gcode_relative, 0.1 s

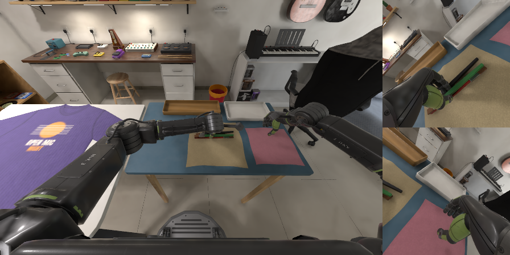R 514 -384 849, 0 0 -100, 100 -2 0, 42, tips 15 18 124, 21 75 125, 4 75 125, -12 76 122, -27 78 109. L 514 -105 805, 0 1 -100, -100 10 0, 8, tips 15 -35 125, 21 -59 126, 4 -57 126, -12 -54 122, -28 -54 109. Base. Head 0 49. Camera 100 -3 1334, 66 0 -75, 0 -100 0

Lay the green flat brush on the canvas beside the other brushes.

T1 G91 G1 X7.2 Y12.3 Z-1.3 A0.0 B0.0 C0.0 S41.6
T2 G91 G1 X0.3 Y0.2 Z-0.2
T2 M100 (thumb) 0.0 3.1 0.0
T2 M100 (index) 0.0 -2.1 0.0
T2 M100 (middle) 0.0 -2.0 0.0
T2 M100 (ring) 0.6 -2.3 0.3
